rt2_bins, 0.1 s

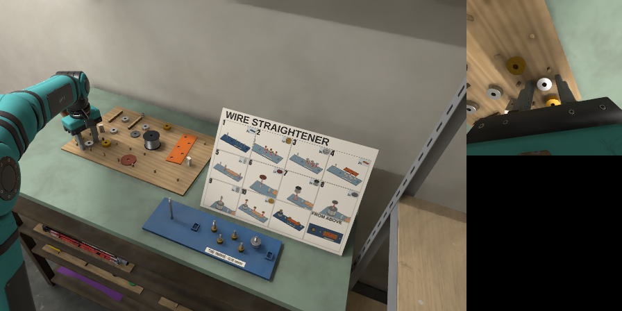R 815 111 22, 0 0 -100, -80 59 0, 42. Camera -41 -347 763, 74 -4 -67, 1 -100 7

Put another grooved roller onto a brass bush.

0 128 128 128 128 128 128 212
